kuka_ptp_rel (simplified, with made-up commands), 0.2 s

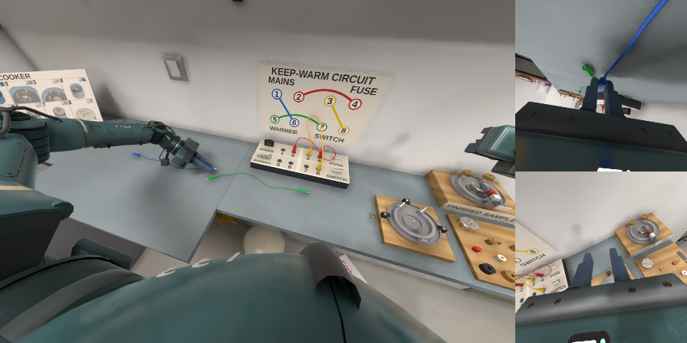R joints 127 72 -122 126 -132 68 -101, 513 -343 1175, 78 -21 -59, -26 -97 -1, 30. L joints 85 64 -118 71 -25 59 -100, 486 345 938, 12 -73 -68, 97 24 -8, 13. Torso joints 481. Base. Head 18 47. Camera 105 25 1408, 65 21 -73, 31 -95 0

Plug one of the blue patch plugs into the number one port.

R: PTP_REL {A1 -0.02, A2 -0.09, A3 0.00, A4 -0.03, A5 0.00, A6 0.02, A7 0.05}
L: PTP_REL {A1 1.18, A2 3.50, A3 -0.69, A4 6.22, A5 5.71, A6 -5.55, A7 9.13}
L: GRIP(0.4)
